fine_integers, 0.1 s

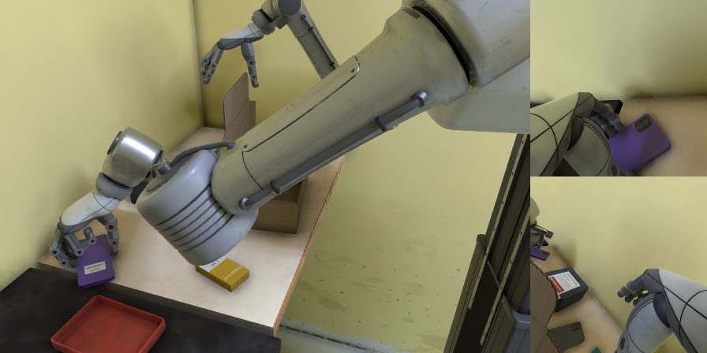R 521 -355 241, 12 8 -99, 97 19 13, 104, tips 9 -10 133, 25 112 135, 7 113 135, -11 113 131. L 709 77 16, 1 1 -100, -82 -57 -2, 58, tips 12 -12 134, 26 -86 136, 6 -87 135, -11 -47 60. Base. Camera 257 636 544, 16 -85 -50, -99 -17 -1
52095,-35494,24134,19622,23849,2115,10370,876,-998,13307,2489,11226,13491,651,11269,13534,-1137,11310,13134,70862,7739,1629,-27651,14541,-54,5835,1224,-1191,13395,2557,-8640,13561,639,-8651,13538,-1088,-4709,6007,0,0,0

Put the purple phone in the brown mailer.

52111,-35512,24129,19623,23846,2107,10370,877,-993,13309,2491,11221,13493,655,11266,13535,-1140,11305,13136,70936,8678,1527,-26502,16686,-126,4307,1125,-2393,13295,2549,-8063,13524,666,-7998,13431,-1088,-4717,6009,14,16,1
